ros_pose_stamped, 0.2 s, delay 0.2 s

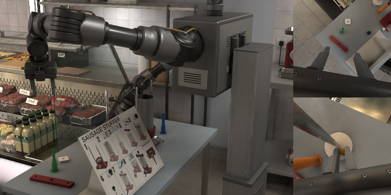R 655 -125 57, 38 39 -84, 72 -69 0, 14. L 555 416 411, 24 -29 -93, -76 -65 0, 60. Base. Camera -587 1459 842, 52 -80 -29, -84 -54 0
right_pose: {position: {x: 0.6555, y: -0.1250, z: 0.0566}, orientation: {x: -0.882, y: -0.377, z: -0.261, w: 0.110}}
right_gripper: {position: 0.0141}
left_pose: {position: {x: 0.5546, y: 0.4159, z: 0.4108}, orientation: {x: 0.890, y: -0.413, z: 0.174, w: 0.081}}
left_gripper: {position: 0.0596}
base: {forward: 0.0000, left: 0.0000, turn_left: 0.000}

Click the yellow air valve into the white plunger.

right_pose: {position: {x: 0.6549, y: -0.1261, z: 0.0446}, orientation: {x: -0.882, y: -0.377, z: -0.261, w: 0.111}}
right_gripper: {position: 0.0004}
left_pose: {position: {x: 0.5547, y: 0.4150, z: 0.4117}, orientation: {x: 0.890, y: -0.413, z: 0.174, w: 0.081}}
